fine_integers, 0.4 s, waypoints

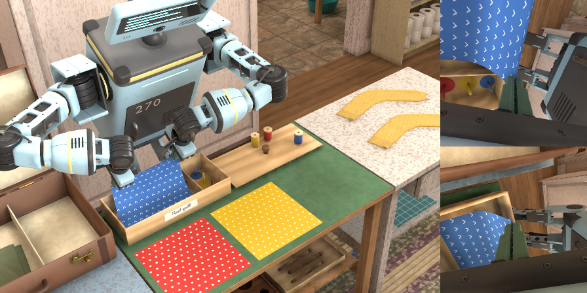R 277 -275 931, -48 0 -88, -88 -1 48, 1. L 275 -58 931, -49 1 -87, -87 1 49, 2. Base. Camera 1588 -725 2047, -68 43 -60, 57 82 -5
27741,-27463,93091,19482,-19299,-4976,146,27544,-5789,93096,19299,-19488,-5141,174,0,0,0

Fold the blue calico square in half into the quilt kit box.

30528,-27873,91436,19997,-20279,-3861,11,30705,-6166,91433,19838,-20412,-3999,14,-7,16,0
